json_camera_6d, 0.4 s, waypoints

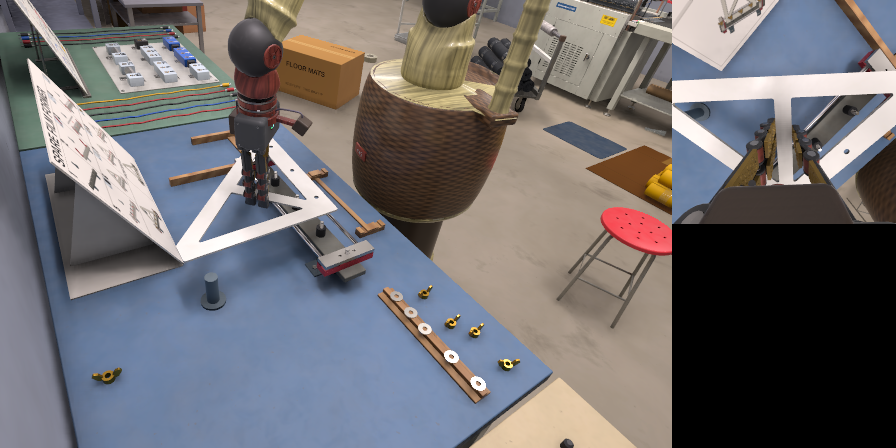R -148 -63 830, -10 73 67, 21 -65 73, 23. Base. Camera 605, 11 -77 -63
{"arm": {"position": [-0.148, -0.063, 0.830], "rotation": [-0.973, -0.212, 0.093, 0.211, -0.647, 0.733], "gripper": 0.023}, "base": [0.000, 0.000, 0.000]}

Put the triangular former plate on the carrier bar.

{"arm": {"position": [-0.135, -0.030, 0.815], "rotation": [-0.974, -0.208, 0.092, 0.208, -0.643, 0.737], "gripper": 0.014}, "base": [0.000, 0.000, 0.000]}
